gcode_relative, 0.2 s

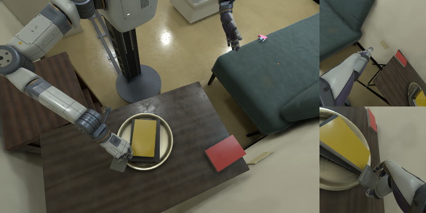R 596 -444 97, 24 -33 -91, 81 59 0, 37, tips 16 14 125, 15 86 126, 6 45 63, -10 43 56, -22 42 51. L 468 290 218, 33 -83 -46, -73 -53 44, 29, tips 56 -104 74, 26 -141 100, 5 -153 102, -17 -145 98, -40 -123 85. Camera 739 -370 790, -29 27 -92, 62 78 3

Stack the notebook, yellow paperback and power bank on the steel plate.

T1 G91 G1 X-5.7 Y48.9 Z0.4 A0.0 B0.3 C3.8 S21.5
T2 G91 G1 X0.0 Y0.0 Z0.0 A0.0 B0.0 C0.0 S27.7
T2 M100 (index) -0.2 2.2 2.0
